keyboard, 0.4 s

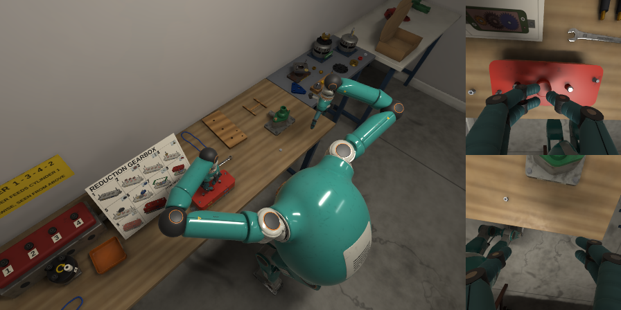R 449 992 950, -1 100 0, 56 1 83, 101, tips 0 -60 145, 12 58 146, -12 59 146. L -75 1087 619, 1 100 4, 73 -3 69, 8, tips 0 13 142, 12 -13 145, -12 -12 144. Base. Camera 1195, 2 81 59, 100 -2 0

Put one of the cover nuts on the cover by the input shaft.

L> a31 r15 s49 k1 q26 z7 thumb 0 13 7 index 0 -11 5 middle 0 -11 6
